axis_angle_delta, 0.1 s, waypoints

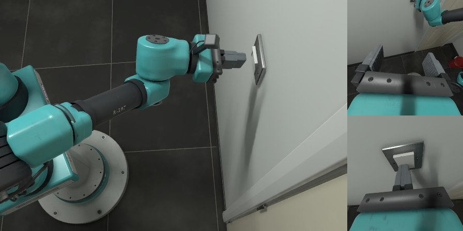R 688 -297 1246, 89 -38 -25, -39 -92 0, 0. L 361 81 1392, 68 -56 -48, -67 -73 -11, 94. Camera 427 -590 1927, 10 33 -94, 90 -44 -6

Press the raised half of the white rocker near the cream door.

right position: 1.8 -0.9 0.2
left position: 0.0 0.0 0.0
